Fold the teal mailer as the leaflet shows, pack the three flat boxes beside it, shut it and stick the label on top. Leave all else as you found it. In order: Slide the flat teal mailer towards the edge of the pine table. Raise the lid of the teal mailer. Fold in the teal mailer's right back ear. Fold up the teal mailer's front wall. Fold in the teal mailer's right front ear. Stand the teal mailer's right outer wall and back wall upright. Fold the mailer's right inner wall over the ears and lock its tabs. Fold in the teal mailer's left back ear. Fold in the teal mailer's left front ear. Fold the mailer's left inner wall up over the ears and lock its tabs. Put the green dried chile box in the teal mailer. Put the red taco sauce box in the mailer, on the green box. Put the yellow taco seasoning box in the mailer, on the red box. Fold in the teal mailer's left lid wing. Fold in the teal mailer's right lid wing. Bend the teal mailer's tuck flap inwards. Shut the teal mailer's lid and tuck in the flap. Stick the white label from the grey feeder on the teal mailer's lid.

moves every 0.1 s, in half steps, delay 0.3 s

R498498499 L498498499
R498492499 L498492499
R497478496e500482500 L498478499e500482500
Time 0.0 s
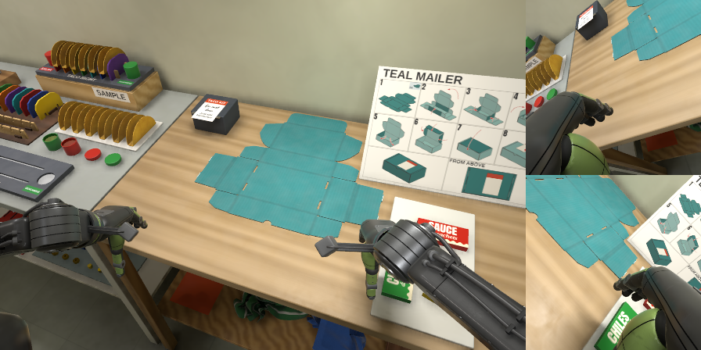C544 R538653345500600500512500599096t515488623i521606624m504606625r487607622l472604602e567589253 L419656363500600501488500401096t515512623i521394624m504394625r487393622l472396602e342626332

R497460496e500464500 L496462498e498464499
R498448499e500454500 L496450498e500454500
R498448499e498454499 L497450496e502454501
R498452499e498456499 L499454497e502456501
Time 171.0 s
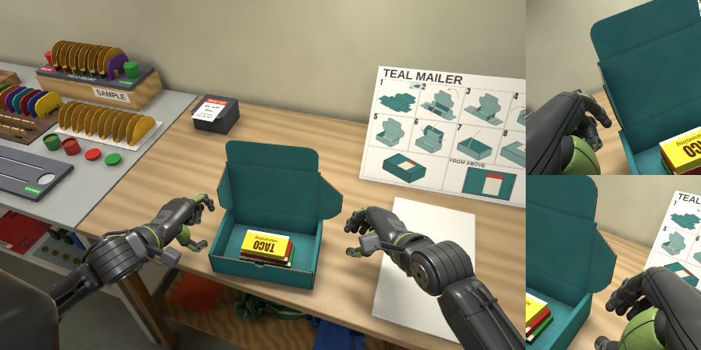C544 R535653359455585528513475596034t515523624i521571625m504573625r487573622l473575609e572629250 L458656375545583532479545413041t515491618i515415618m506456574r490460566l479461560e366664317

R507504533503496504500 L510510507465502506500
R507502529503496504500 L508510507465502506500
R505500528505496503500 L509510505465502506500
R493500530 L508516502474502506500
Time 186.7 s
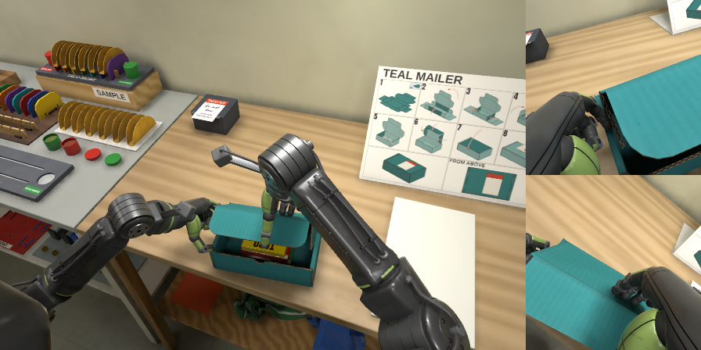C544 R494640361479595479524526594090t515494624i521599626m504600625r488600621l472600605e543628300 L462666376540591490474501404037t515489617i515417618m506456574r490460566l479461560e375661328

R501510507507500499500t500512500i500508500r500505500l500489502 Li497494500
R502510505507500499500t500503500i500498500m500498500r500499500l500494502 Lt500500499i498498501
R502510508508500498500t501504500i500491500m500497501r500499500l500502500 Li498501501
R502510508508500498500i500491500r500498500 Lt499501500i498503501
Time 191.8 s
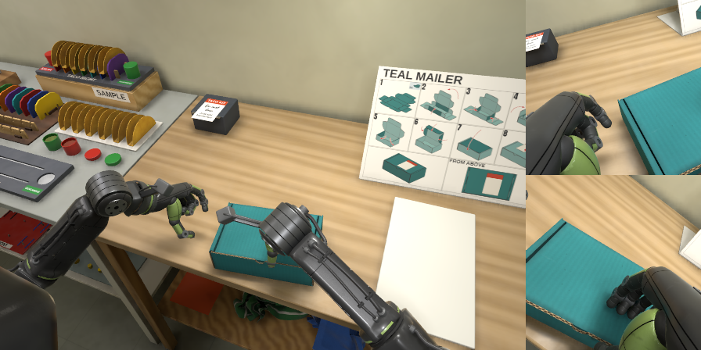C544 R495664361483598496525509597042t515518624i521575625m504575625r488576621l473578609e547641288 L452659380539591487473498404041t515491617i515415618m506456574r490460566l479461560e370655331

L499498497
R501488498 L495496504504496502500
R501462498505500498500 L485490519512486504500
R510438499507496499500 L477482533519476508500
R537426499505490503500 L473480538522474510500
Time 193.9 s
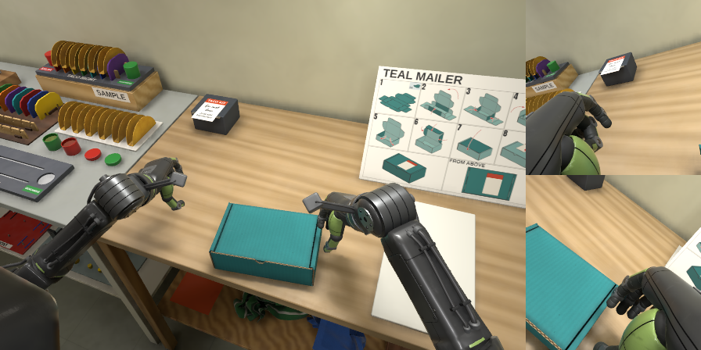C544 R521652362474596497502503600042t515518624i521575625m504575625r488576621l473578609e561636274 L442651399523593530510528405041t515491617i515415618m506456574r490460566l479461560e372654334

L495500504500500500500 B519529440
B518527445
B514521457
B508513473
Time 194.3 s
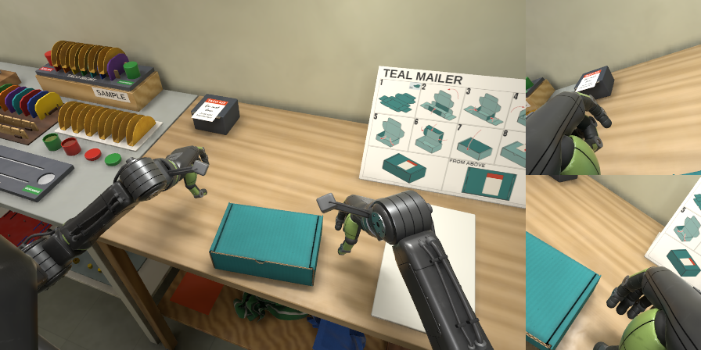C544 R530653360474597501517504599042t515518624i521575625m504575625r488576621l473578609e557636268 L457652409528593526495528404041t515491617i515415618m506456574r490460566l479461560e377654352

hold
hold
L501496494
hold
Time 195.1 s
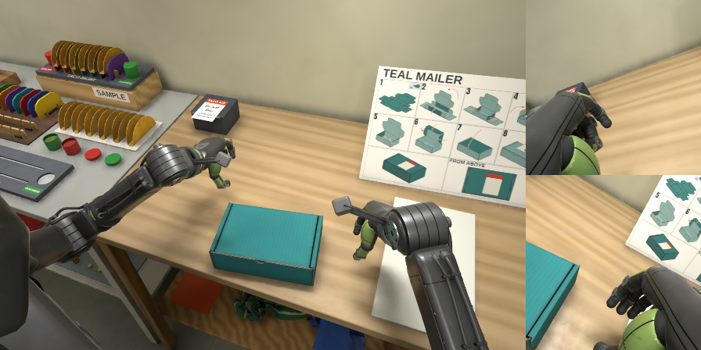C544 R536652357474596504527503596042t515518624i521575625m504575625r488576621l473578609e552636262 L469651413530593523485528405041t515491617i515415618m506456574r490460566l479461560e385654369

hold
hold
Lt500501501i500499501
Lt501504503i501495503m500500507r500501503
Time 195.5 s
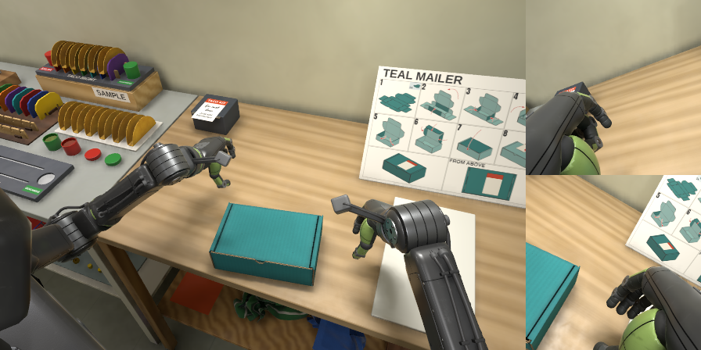C544 R536653357474596504527503596042t515518624i521575625m504575625r488576621l473578609e552636262 L469651414530593523485528405041t515491617i515415618m506456574r490460566l479461560e385654369

Lt502510506i503488506m499494527r500502518l501503510
Lt500515505i505485505m498469545r498482545l500495533
Lt499515503i505489503m499447540r497450551l496466547
Lt501509501i502496501m501447521r498439533l491437531
Lt500504500i501497500m499468504r500455509l493444507
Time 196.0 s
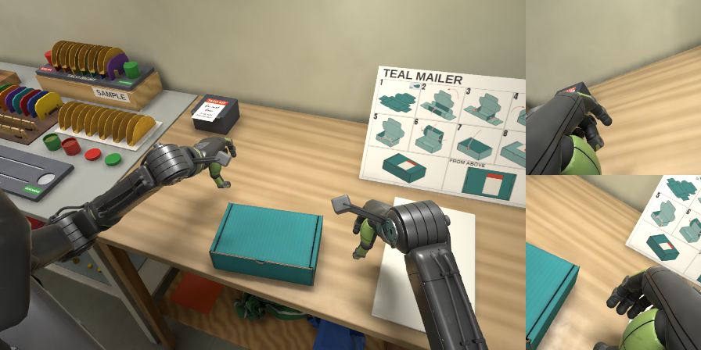C544 R536653357474596504527503596042t515518624i521575625m504575625r488576621l473578609e552636262 L469651414530593523485528405049t516497620i516408622m505457586r490462572l479462562e385654369

Lm499486499r500479499l497470493
Lr500490498l500490495
L493494510504498500500t499490501i500509501m499510500r500507499l500510504
L477484542516494504500t500486501i500512501m500512500r500510499l500511505
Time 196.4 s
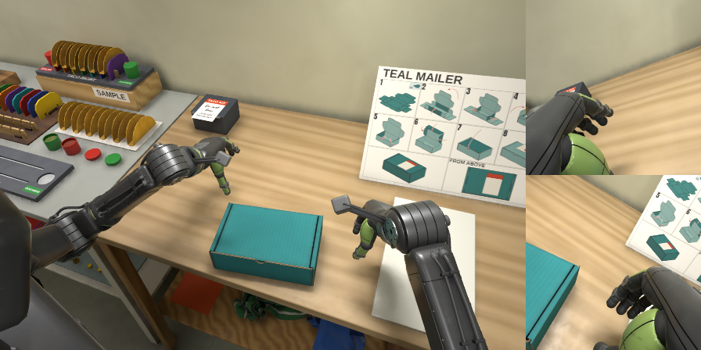C544 R536653357474596504527503596042t515518624i521575625m504575625r488576621l473578609e552636262 L469651414530593523485528405096t516511623i520396625m505399626r488403623l472406607e385654369

L465476570527490505500t500486501m500512500r500511500l501509504
L460476583531488505500t500488500i501505498m500512500r500511500l501507501
L458482582530488507500t500495500i501506499m500511500r500511500l500504500
L458488582530488507500t500495500i500508500m500505500r500504500e475486505
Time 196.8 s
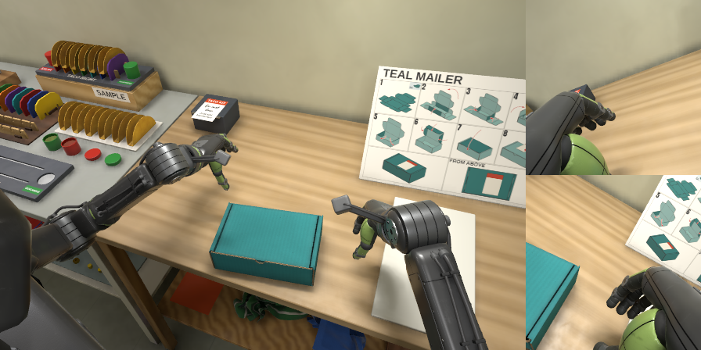C544 R536653357474596504527503596042t515518624i521575625m504575625r488576621l473578609e552636262 L467650418529592528486533407083t515503624i520405627m504404625r488403622l472408608e384653369

L458494582533488506500t500497500i500504500m500503500r500503500e478490502
L460502583533488506500t500499500i500499500m500501500e485496499
L461508581531488505500t500491500i500503500m500504500e492500498
L459514580531488505500t500498500i500501500m500501500e497504496
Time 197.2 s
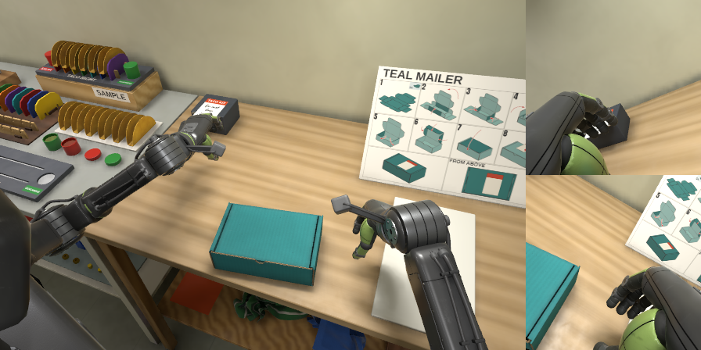C544 R536653357474596504527503596042t515518624i521575625m504575625r488576621l473578609e552636262 L458646437521584550492552415062t515492625i521414626m504416625r488415622l472414609e378650371

L459520580532488508500t500491499i500506499m500502499e506508497
L462524579532488508500t500503500i500501500m500499500e518510496
L469520565527490505500i500499500e523508499
L484510534515494501500i500498500
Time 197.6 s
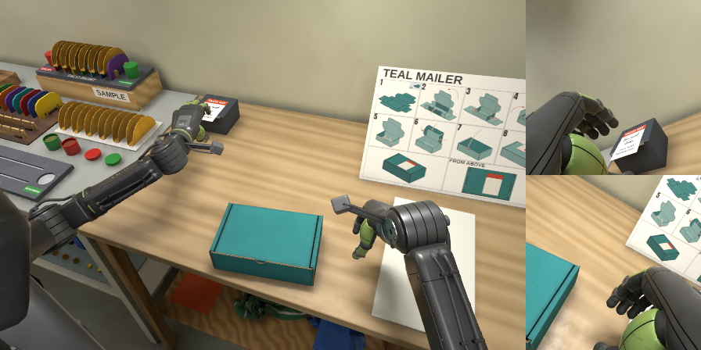C544 R536653357474596504527503596042t515518624i521575625m504575625r488576621l473578609e552636262 L449647457511571570496571429053t515486625i521417626m504418625r488416622l472414609e375649370

Lm500499500
hold
hold
L499498497
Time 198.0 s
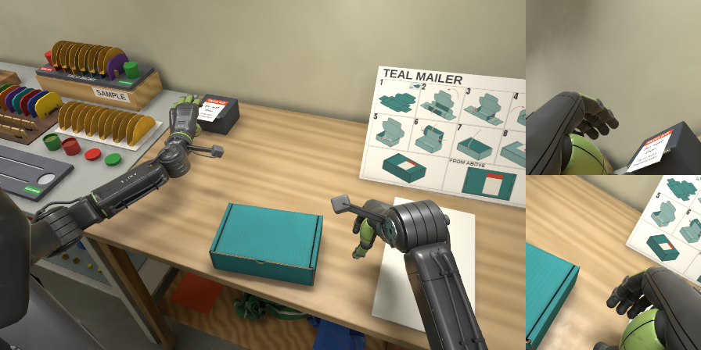C544 R536653357474596504527504596042t515518624i521575625m504575625r488576621l473578609e552636262 L442651471503557582497582443056t515488625i521417625m504418625r488416622l472414609e378651370

L500500500t500497500i500504500m500504500r500503500l500504500
L501518510t500496500i500505500m500505500r500505500l500506500
L501542523500498500500t500496500i500505500m500505500r500505500l500506500
L501550532t500496500i500505500m500505500r500505500l500506500
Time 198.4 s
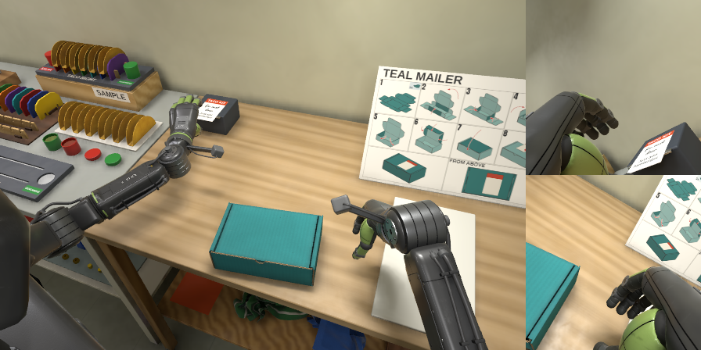C544 R536652357474596504527503596042t515518624i521575625m504575625r488576621l473578609e552636262 L442651471503557582498582443057t515489625i521417625m504417625r488416622l472414609e379651370

L502542538t500496500i500505500m500505500r500505500l500506500
L501528541t500496500i500505500m500505500r500505500l500506500
L501518539t500496500i500505500m500505500r500505500l500506500
L501510537t500495500i500505500m500505500r500505500l500506500
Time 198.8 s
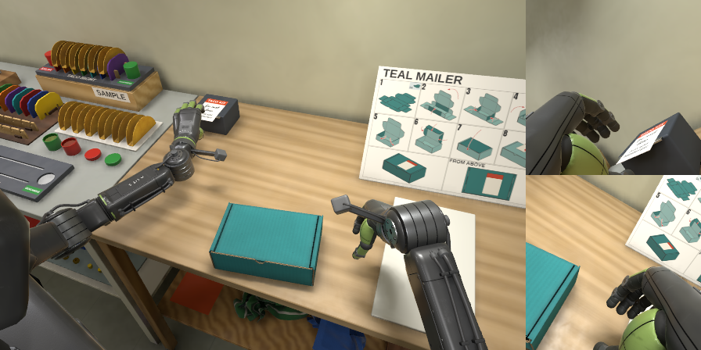C544 R536653357474596504527504596042t515518624i521575625m504575625r488576621l473578609e552636262 L442659476503557582498582443046t515485625i521423625m504423625r488422622l472422609e383652370

L500504534t500495500i500505500m500505500r500505500l500505500
L499500522t500495500i500505500m500505500r500505500l500505500
Lt500494500i500505500m500505500r500505500l501505500
Lt499494500i500505500m500505500r500505500l501505500
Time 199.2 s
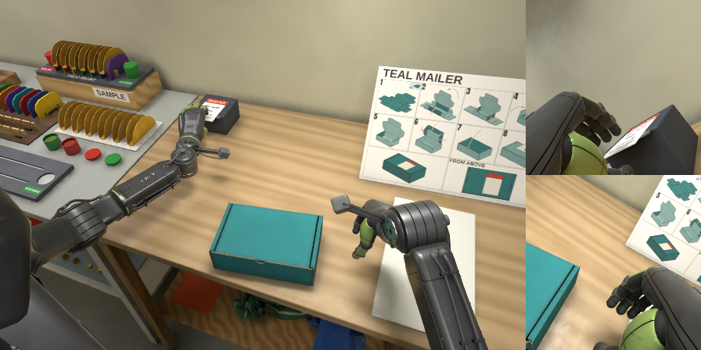C544 R536653357474596504527503596042t515518624i521575625m504575625r488576621l473578609e552636262 L443664485503557582498582443035t515479625i521430625m504430625r488429622l472430609e391650372

L499494497t499494500i500505500m500505500r500505500l500505500
Lt500494500i500505500m500505500r500506500l500505500
Lt500494500i500505500m500505500r500506500l500505500
Lt500494500i500505500m500506500r500506500l500505500
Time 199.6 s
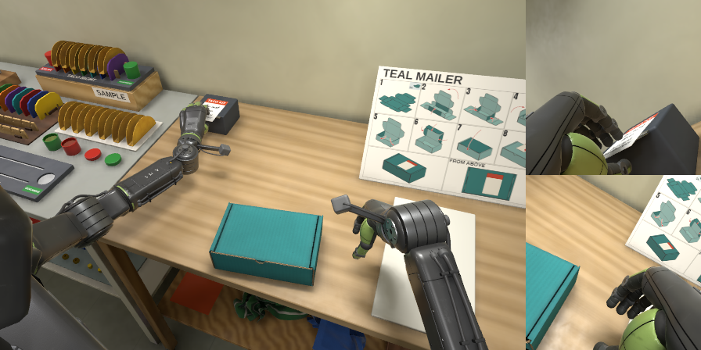C544 R536653357474596504527503596042t515518624i521575625m504575625r488576621l473578609e552636262 L443665488503557582498582443021t515473625i521436625m504436625r488435622l473436609e394649374

Lt500494500i500505500m500506500r500506500l500505500
Lt500494500i500505500m500506500r500506500l500505500
Lt500494500i500506500m500505500r500505500
Lt501494498i500502499m500502499r500505500l500503500
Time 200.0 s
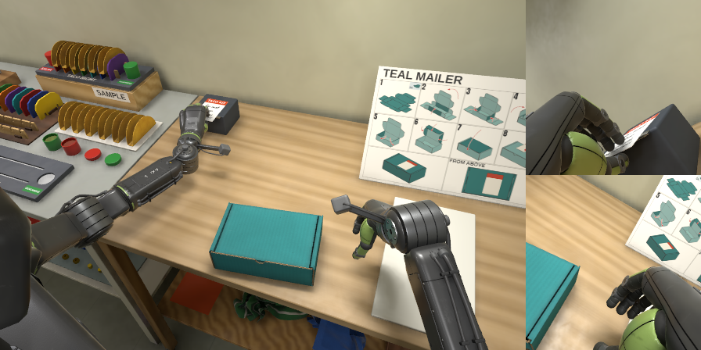C544 R536653357474596504527504596042t515518624i521575625m504575625r488576621l473578609e552636262 L443665488503557582498582443008t515465625i521442626m504443626r488442622l472443609e394649374

Lt501488495i499504497m500503497
Lt502483493i499506496m500505496r500503499
Lm500504498
L500486500500502500500i500505498r500504498l500501500
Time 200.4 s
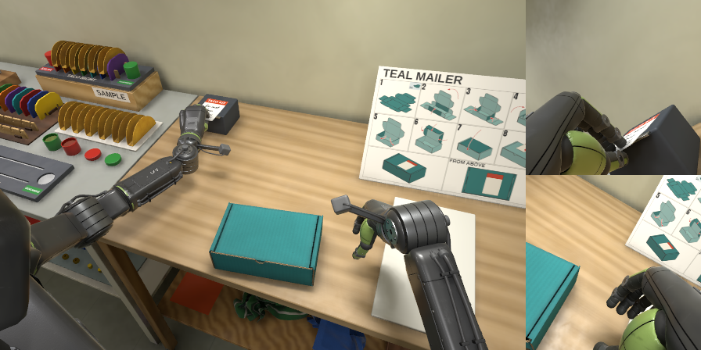C544 R536652357474596504527503596042t515518624i521575625m504575625r488576621l473578609e552636262 L443664488503557582498582443002t515463626i521447626m504446627r488449622l472448609e394649374

L501472503501504503500r501504498
L502460505502506505500
L502458505500508509500
L504452509499510511500t501487495m501504498r500502499
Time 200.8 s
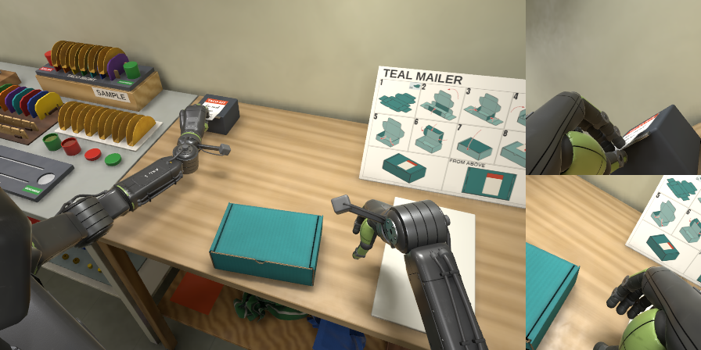C544 R536653357474596504527503596042t515518624i521575625m504575625r488576621l473578609e552636262 L443664488502557582497582443000t515461624i521448624m503447625r487449622l472449609e394649374

L502448508497512514500t501491496i500506498
L502442501498514517500t501491497e468462521
L496436491497516519500i499507498
L491432484496516520500
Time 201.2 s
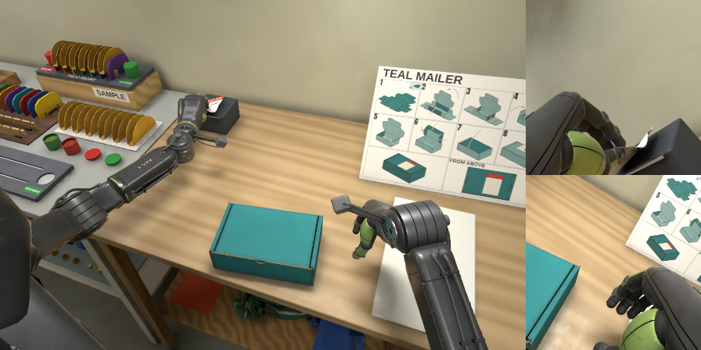C544 R536653357474596504527504596042t515518624i521575625m504575625r488576621l473578609e552636262 L443656490503557582489582444000t515457623i521447624m504448625r488453620l472450609e391645376

L490434476495516522500
L494456481496512516500
L499480490499506506500
L502496496
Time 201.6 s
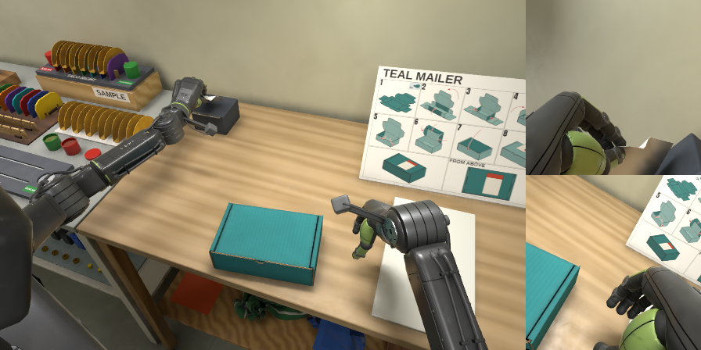C544 R536653357474596504527503596042t515518624i521575625m504575625r488576621l473578609e552636262 L443643489504560580471577444000t515457623i521448625m504449624r488453620l472450609e381637380

hold
Rt500496500i500504500m500504500r500504500l500504500 L500498496
R488488505498488499500t500490500i500510500m500510500r500510500l500507501 L510494465504498497500
R479478514495474497500 L525488425510498494500
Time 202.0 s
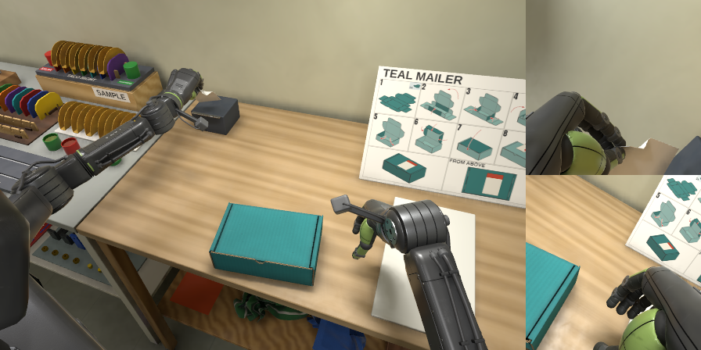C544 R536653357474596504527504596042t515518624i521575625m504575625r488576621l473578609e552636262 L442637487504561579463574444000t515457623i521448625m504449624r488452620l472450609e376632381

R473474520493468496500l500503500 L533486402513498493500
R472478522491466495500l500503499 L534486400513496493500e488530480
R471482521491466495500 L537486402513496493500e499526486
R471484521492466498500 L542486402510496494500
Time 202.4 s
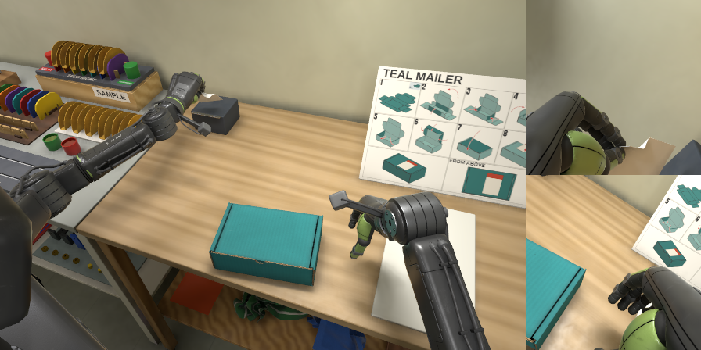C544 R534651359475597499518505598058t515510624i521584625m504584625r488585621l473585610e552634266 L445636479505558581465577447000t515457623i521448625m504449624r488452620l472450609e374635379

R471488521492466498500 L544488401507496495500
R472494519493468496500 L545488404506496497500
R472500519493468496500 L548488403506496497500
R472506519493466496500 L548488403e544528490
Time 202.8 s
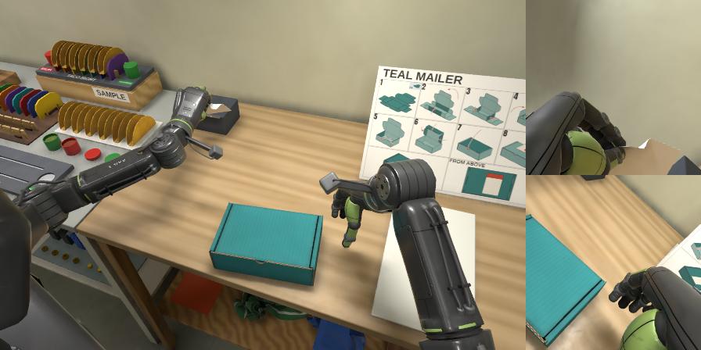C544 R528647363479597487493512599062t515508624i521585625m504585625r488586621l473588609e549629278 L453634459505551586470583453000t515457623i521448625m504449624r488452620l472450609e372641375

R471512521491466495500 L548490403504498497500e549526490
R472516519491468495500 L546490407504496497500e557530487
R480512512495478497500 L548492408500496500500e566532483
L549492406e571528482
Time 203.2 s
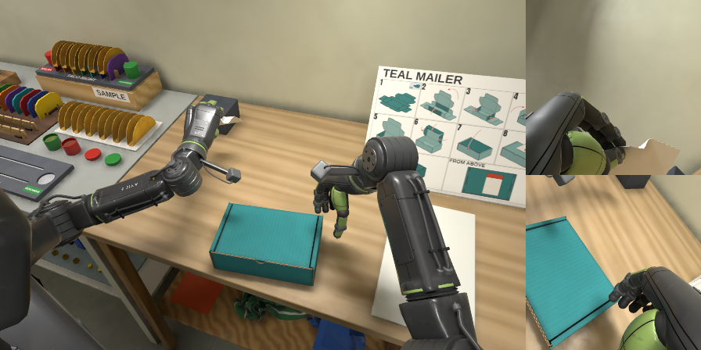C544 R522647368486596477468518593062t515508624i521585625m504585625r488586621l473588609e545625288 L463632438504548588473585455000t515457623i521448625m504449624r488452620l472450609e380648372

L550494404496496503500e575524479
L547494405495496502500e580522475
L545496404494496503500e580520470
L542500405491498504500e581516464
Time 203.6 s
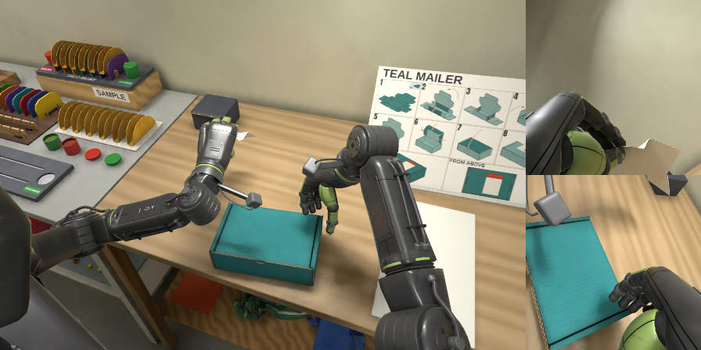C544 R518650371493595470454523586062t515508624i521585625m504585625r488586621l473588609e540623295 L473631418503547588475586455000t515457623i521448625m504449624r488452620l472450609e393655369

L538500405490498506500e580512461
L536500404487496507500
L534502403485496508500e581520430
L532504403485498508500t502491497i500507497m500502500e574526410
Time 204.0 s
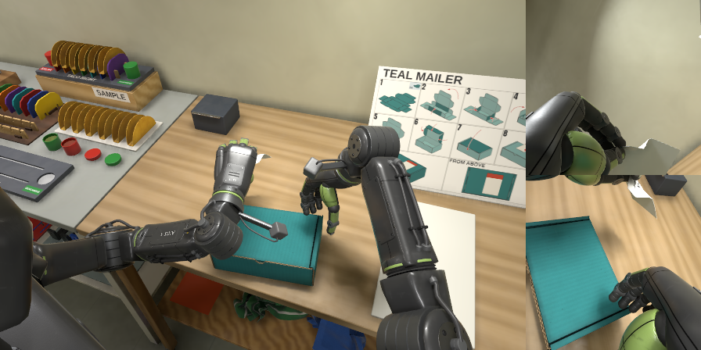C544 R518650371492595471454523586062t515508624i521585625m504585625r488586621l473588609e540623295 L483631398499551586474583450000t515457623i521448625m504449624r488452620l472450609e410659362

L517504434490498506500e546518436
L504500475
R497498501 L498498499
hold
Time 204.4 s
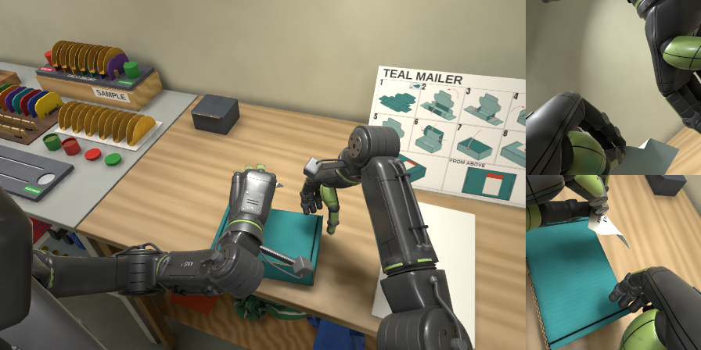C544 R518650371492595471454523586062t515508624i521585625m504585625r488586621l473588609e540623295 L490632377495560580471576441000t515457623i521448625m504449625r488452620l472450609e427663348

hold
hold
L498530499
L500560500e466532466
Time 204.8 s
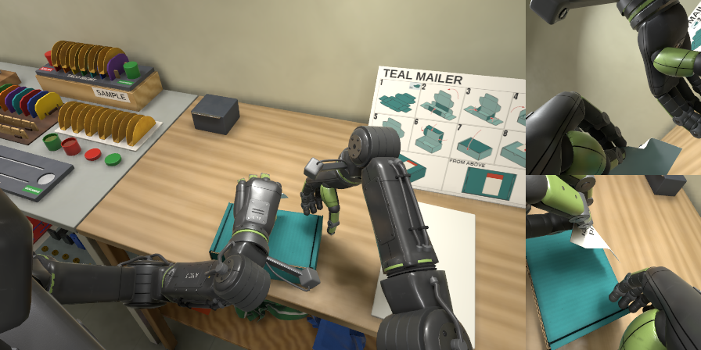C544 R518650371492595471454523586062t515508624i521585625m504585625r488586621l473588609e540623295 L491632373493561579471574440000t515458624i521448625m504449625r488452620l472450609e429664345

R496500500 L496564498500498500500e466534461
R491500500 L496550491501498498500
R484502500 L493540483504500497500
R477504501 L492532477504500497500t501488495i499506498m500502498
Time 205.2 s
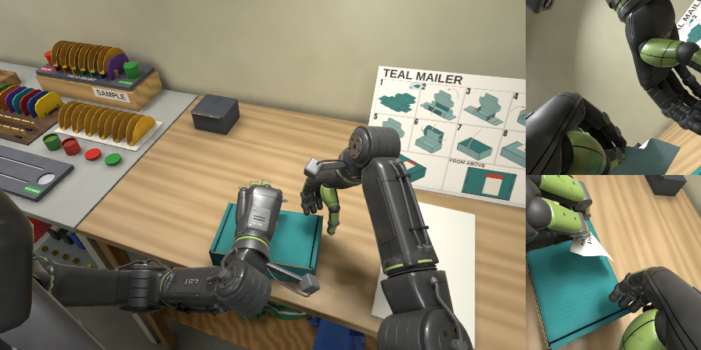C544 R518650370492595471454523586062t515508624i521585625m504585625r488586621l473588609e540623295 L492639374493561579470574440000t515458624i521448625m504449625r488452620l472450609e426667342

R469506503 L493530476505500498500t501488495i499507497m500503498l501501500
R466508504 L492528477506500497500m500502499
R465510506500498500500 L493528480t501489496i499508497
R461510509 L494526481504500497500
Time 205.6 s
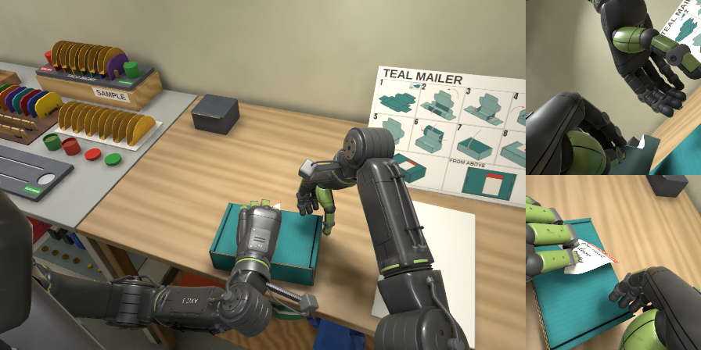C544 R515651371492595471454523586062t515508624i521585625m504585625r488586621l473588609e540624295 L491648371494560580472576441000t516457624i521448625m504450625r488452620l472450609e421671337

R459512508 L495524484506500497500
R462514507 L495520488505500498500
R458518507 L496516491503500499500
R456522506 L497510494503500499500
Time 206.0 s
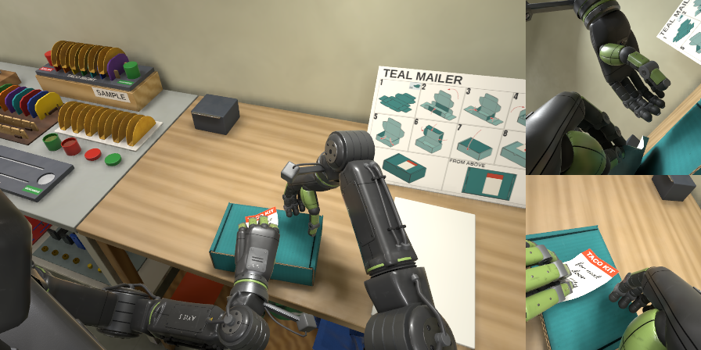C544 R508653373492595471453523585062t515508624i521585625m504585625r488586621l473588609e537626297 L490655366495557582473579444000t515457623i521448625m504450624r488452620l473451609e417673334

R460524503 L497504496
R467524503
R479526500
R492524498
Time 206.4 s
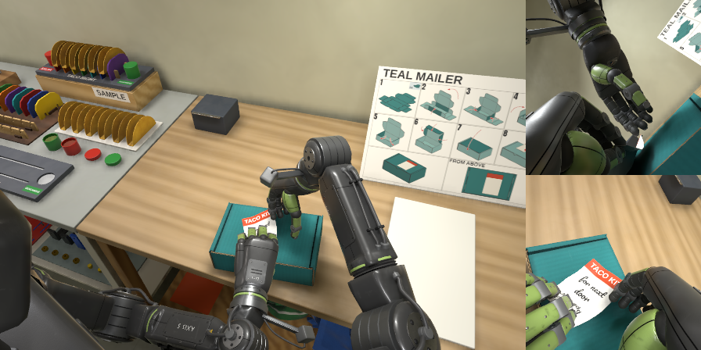C544 R499657374492595470453523586062t515508624i521585625m504585625r488586621l473588609e533629299 L489659365495554584474581447000t515457623i521448625m504450624r488452620l473451609e415674333

R499514497
Rm500502501r500501501
R500512496i500503501m500503501 Lt503489496
Rr500502501
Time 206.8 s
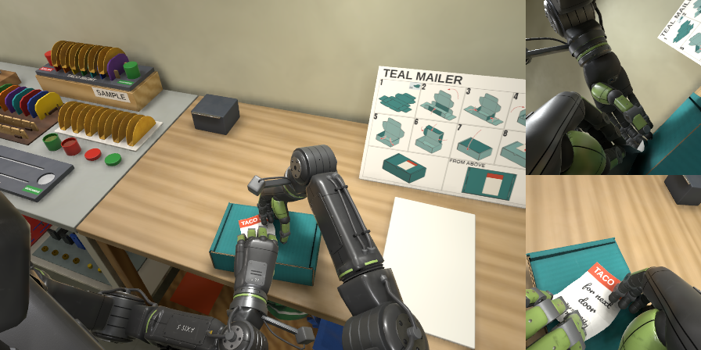C544 R495662375492596471453522586061t515508624i521584625m504584625r488585621l473588609e531631300 L489659364495554584474581447000t515457623i521447625m504449625r488452620l473451609e415674333

Rm500504501
Ri499504500
R503504495m500504501r499503501
R508490493i499505500m500505501
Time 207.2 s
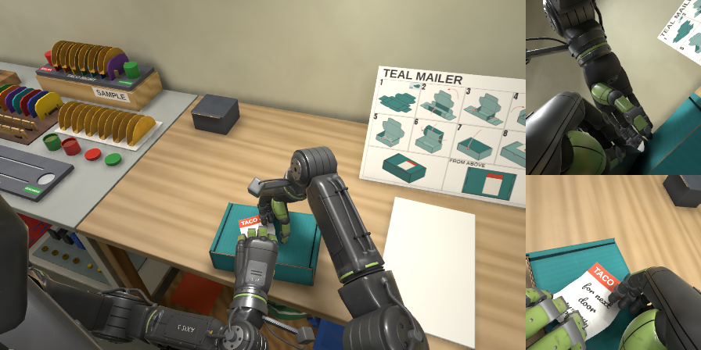C544 R495662375492596473453521586060t515508624i521583626m504584625r488585621l473588609e531632299 L489659364495554584474581447000t516457623i521447625m504449625r488452620l473451609e415674333

R524482490
R540482485i500500499m500501500
R549490481i500498499m500498499r500499499 L499498497
R545500479 Lt502490496i499509496
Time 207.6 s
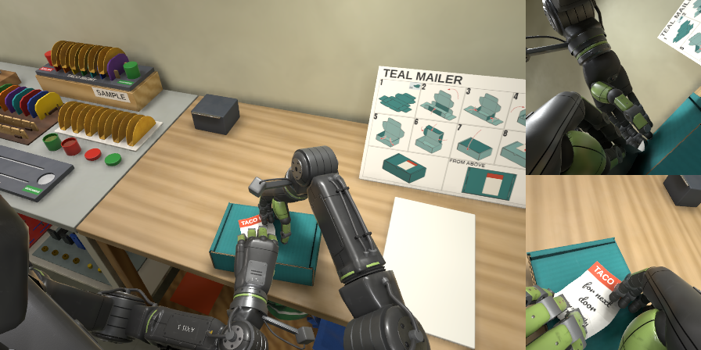C544 R496661375492596472453522586064t515508624i521587626m504587626r487587622l473588609e532631299 L489659365495554584474581447000t516457623i521447625m504449625r488452620l473451609e415674333

R536510483i501499500m500498500
R524516490
R513516493
hold
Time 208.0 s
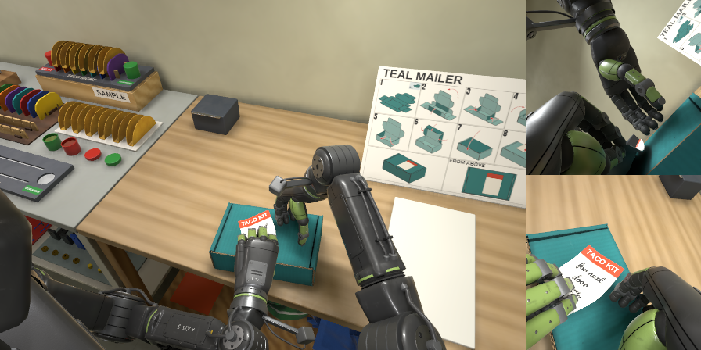C544 R505660371492595471454523586063t515508624i520586625m504587625r487587621l473588609e536631295 L489659364495554584474581447000t515457623i521447625m504449625r488452620l473451609e415674333

Rr500500501
Rr500499501
Rm499500500
hold
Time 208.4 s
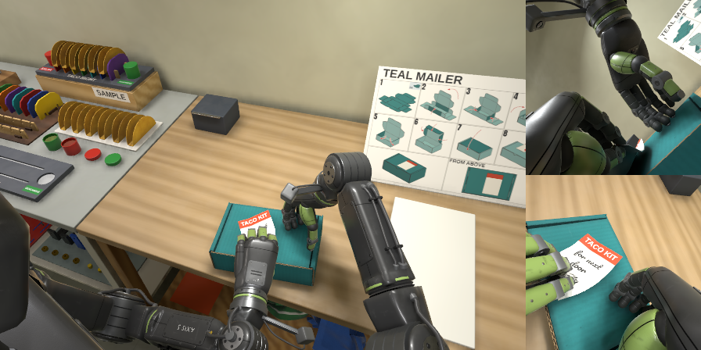C544 R508662370492596472453522586063t515508624i521586625m505586625r487587621l473588609e537632293 L489659364495554584474581447000t515457623i521448625m504449625r488452620l473451609e415674333

L497496501
L496486507498500499500
L495476513496500500500
L493470517495500502500e507492517
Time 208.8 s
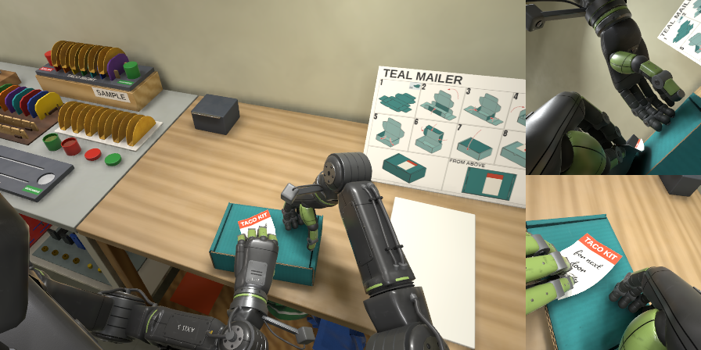C544 R508662370492596472453521586063t515508624i521586625m504585625r488586621l473588609e537632293 L489659364495554584474581447000t515457623i521448625m504449625r488452620l473451609e415674333

Rr499499501 L492470519495500502500
L493472521495500502500
L492474523495500502500
Rr498499500 L492474523495500502500t503490496i499509496
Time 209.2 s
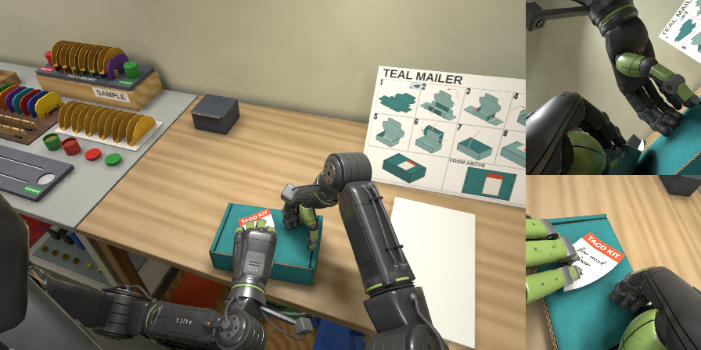C544 R508662370492596472453521586063t515508624i521586625m504585625r488586621l473588609e537632293 L488655367495556583474579445000t515457623i521448625m504449625r488452620l473451609e415674335

L493474521495500502500
L493474521495500502500
L492472519496500500500
Rm501500500 L492470519497500501500
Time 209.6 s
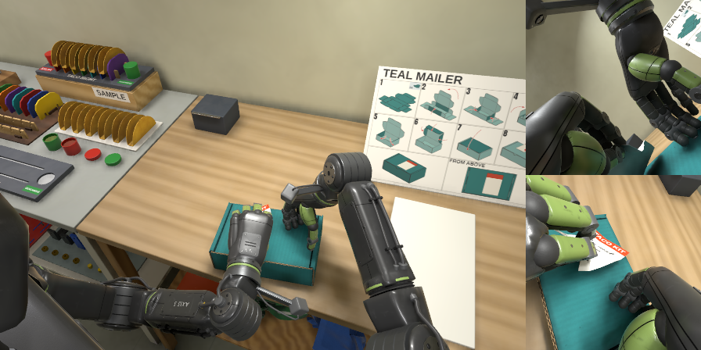C544 R508662370492596472453521586063t515508624i521586625m504586625r488586622l473588609e537632293 L487650372494560580473576441000t515457623i521448625m504449625r488452620l473451609e416672338

L494470515497500501500
Rr499500501 L495468509
L496466503e517488514
L497466501e517486514
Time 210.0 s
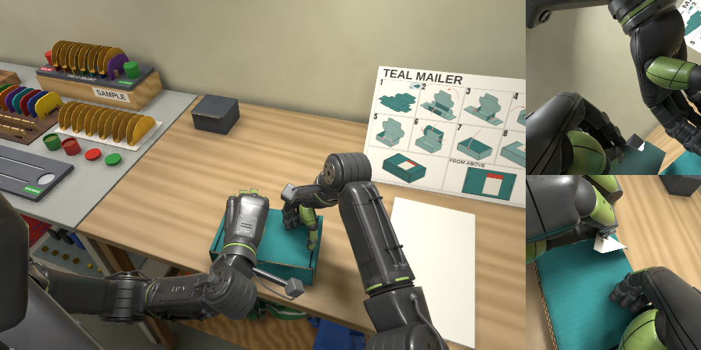C544 R508662370492596472453521586063t515508624i521586625m504585625r487586621l473588609e537632293 L485644376494562578472574439000t515457623i521448625m504450625r488452620l473451609e418671341

L499468502
L498480499
L499492497
hold
